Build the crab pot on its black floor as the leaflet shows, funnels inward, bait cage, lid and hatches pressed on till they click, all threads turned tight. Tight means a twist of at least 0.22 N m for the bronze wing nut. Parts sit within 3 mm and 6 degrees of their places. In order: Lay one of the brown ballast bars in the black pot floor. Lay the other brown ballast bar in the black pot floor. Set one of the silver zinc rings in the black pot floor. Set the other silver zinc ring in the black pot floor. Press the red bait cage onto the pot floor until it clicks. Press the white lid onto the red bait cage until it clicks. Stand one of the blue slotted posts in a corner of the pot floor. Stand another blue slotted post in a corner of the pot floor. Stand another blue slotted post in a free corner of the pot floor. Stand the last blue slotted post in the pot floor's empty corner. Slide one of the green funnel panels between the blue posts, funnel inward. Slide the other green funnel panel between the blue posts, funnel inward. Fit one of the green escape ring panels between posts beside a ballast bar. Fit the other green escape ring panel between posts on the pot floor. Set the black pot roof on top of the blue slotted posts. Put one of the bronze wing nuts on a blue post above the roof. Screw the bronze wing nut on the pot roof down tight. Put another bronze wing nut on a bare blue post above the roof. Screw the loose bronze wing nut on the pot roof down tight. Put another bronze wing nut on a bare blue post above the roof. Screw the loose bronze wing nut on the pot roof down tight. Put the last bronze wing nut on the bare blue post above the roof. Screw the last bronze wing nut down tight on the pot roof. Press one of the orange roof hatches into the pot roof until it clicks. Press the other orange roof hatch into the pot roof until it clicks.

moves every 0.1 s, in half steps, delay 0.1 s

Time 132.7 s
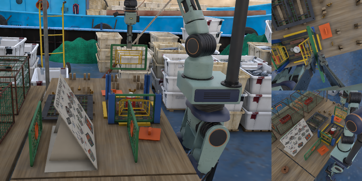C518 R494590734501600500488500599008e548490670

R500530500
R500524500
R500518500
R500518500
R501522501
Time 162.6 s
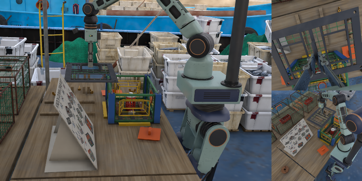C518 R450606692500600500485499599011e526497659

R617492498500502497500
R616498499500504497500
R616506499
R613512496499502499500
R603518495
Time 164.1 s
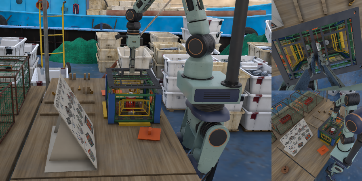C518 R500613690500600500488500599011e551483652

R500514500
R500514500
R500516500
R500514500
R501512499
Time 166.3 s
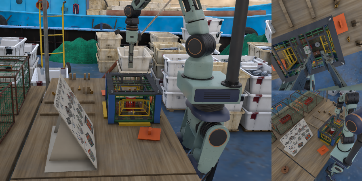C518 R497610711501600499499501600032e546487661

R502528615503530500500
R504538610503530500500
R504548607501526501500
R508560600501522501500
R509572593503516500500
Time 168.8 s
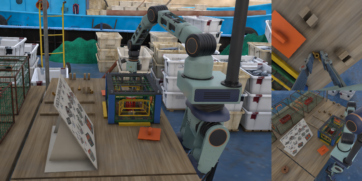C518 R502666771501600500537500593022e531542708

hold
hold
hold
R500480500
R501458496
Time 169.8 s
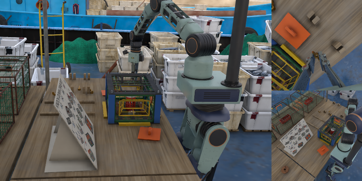C518 R506645765501600501535499594016e536519699

R538406439497494500500
R543412436499494499500
R546418430497494497500
R546438430497494497500
R543460433
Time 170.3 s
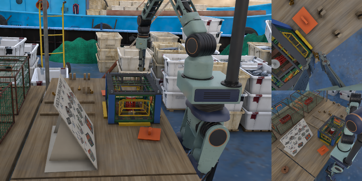C518 R515623749500600501530499595016e544500685

R533486446497498500500
R522502463497496500500
R511506483
R503504494
hold
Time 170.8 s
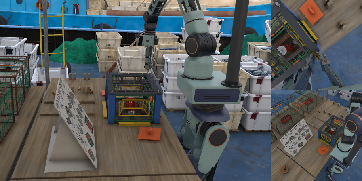C518 R523619737500600500527500596016e550491676

hold
R500508503
R500518503503500500500
R500520500
R500518497
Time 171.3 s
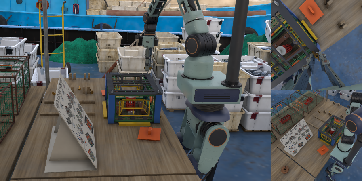C518 R523621737500600500527500596016e550492677

R500516500
R500514500
R500510500
hold
hold
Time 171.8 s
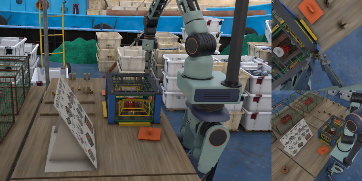C518 R523625737500600501527499596017e548494679

R499502499500500500512
hold
hold
hold
R501494501
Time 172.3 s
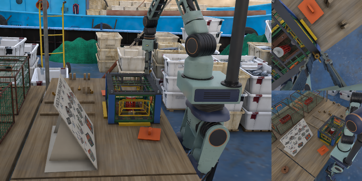C518 R523625737501600501527499596029e548494679

R500482500
R501474496
R501472484
R503480475497500500471
R504492470
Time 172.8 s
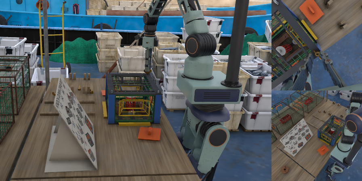C518 R523620736500600501527499596029e550491676

R504504473
R503512480
R496514490500502500500
R486514497500504500500
R473508507500508500500
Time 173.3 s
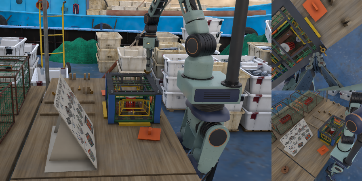C518 R523621730500600500527500596000e551490673

R465504519500510500500
R468502533500512500500
R481500551500514500500
R503500557500516500500
R530500555500516500500
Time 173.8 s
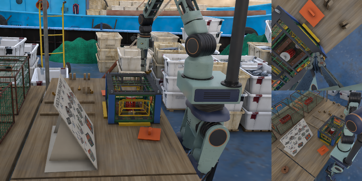C518 R516622736501600500536500593000e545494678

R551500534501516501500
R562500505501518501500
R555500473500518500500
R536500449501516499500
R507500439501516499500
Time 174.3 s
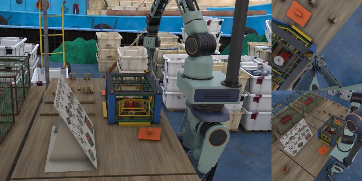C518 R528623741500600499551500586000e549494680

R475500442499516499500
R453502462499516499500
R439502491500516500500
R444502520500516500500
R459500547500516500500
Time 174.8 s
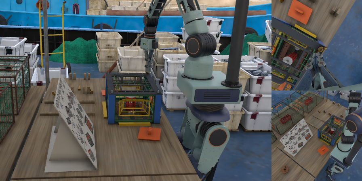C518 R521623731501600500564499577000e546491673

R486500560499516501500
R519500558499516501500
R544500541501516501500
R561500518501516501500
R561500487500516500500
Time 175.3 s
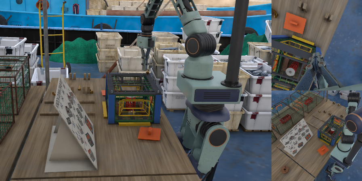C518 R522623743500600500575500566000e544496680

R546500459501518499500
R521502442501518499500
R488500438500516500500
R461500454499516499500
R442502476499516499500
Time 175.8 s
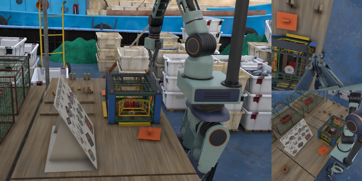C518 R529623733500600501584500554000e547491673

R438500506499516499500
R452500537499516501500
R476500555499516501500
R505500561500516500500
R533502549500516500500
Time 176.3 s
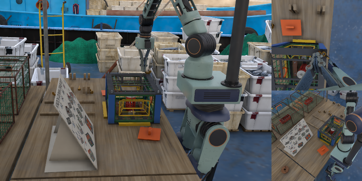C518 R516623737501600500592500540000e540495675

R554502528501516501500
R562500502501516501500
R555500470500516500500
R531500446500516500500
R502500438500516497500
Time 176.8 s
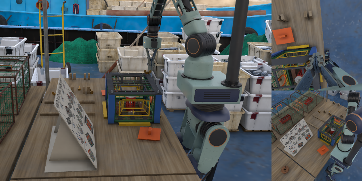C518 R528623741500600500597500526000e543495677

R473500445500516497500
R447500465500516500500
R441502495499516501500
R442502525499516501500
R464502548499516499500
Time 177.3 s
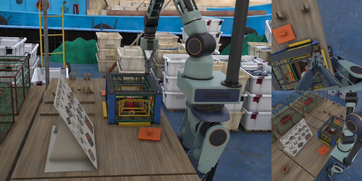C518 R521623731500600500599500510000e540492670

R492500562500516500500
R522500558501516501500
R548500539501518501500
R559500511501518501500
R559500483501516501500
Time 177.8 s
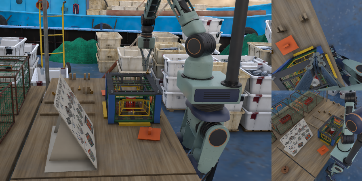C518 R521623743501600499600499495000e537498677

R542500457500516500500
R516500440499516499500
R488500441499514499500
R471500455499512499500
R466500475499510499500
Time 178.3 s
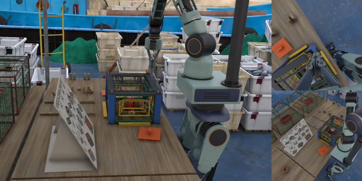C518 R528623733500600500598500479000e541492671

R467502490499508499500
R476496496
R487486499500502500500
R499480510501500501536
R504484521
